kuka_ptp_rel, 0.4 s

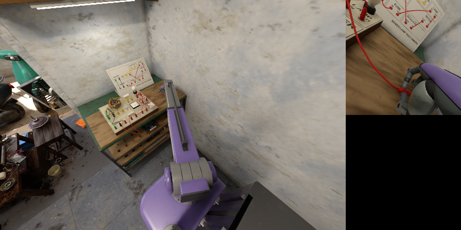R joints 34 83 258 11 -47 -27, 764 -441 903, -3 -9 -100, 97 -24 -1, 0, tips 17 38 103, 23 57 103, 7 33 70, -8 29 64, -17 31 56. Torso joints 697. Base. Head -42 50. Camera 14 118 1673, 48 -43 -76, -67 -74 0

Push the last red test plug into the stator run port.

PTP_REL {A1 3.83, A2 -1.88, A3 31.0, A4 10.99, A5 -3.32, A6 -20.00}
SET_thumb({thumb_x 1.6, thumb_y -0.7, thumb_z 0.8})
